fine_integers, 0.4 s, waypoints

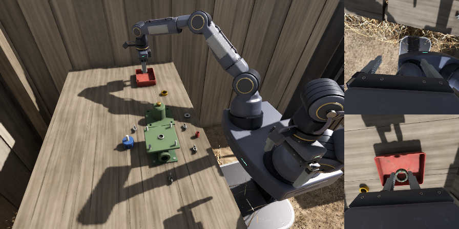R 461 -604 69, 0 0 -100, -9 -100 0, 35. L 220 219 173, 0 0 -100, 0 -100 0, 110. Base. Camera 607 440 641, -22 -72 -66, -96 29 0
46116,-60446,6878,-31376,1473,19,3490,21998,21904,17313,-31400,1,30,11000,0,0,0

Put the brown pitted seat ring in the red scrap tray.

46192,-60451,6329,-31363,1324,-17,2040,21995,21910,17312,-31403,2,17,11000,39,7,0
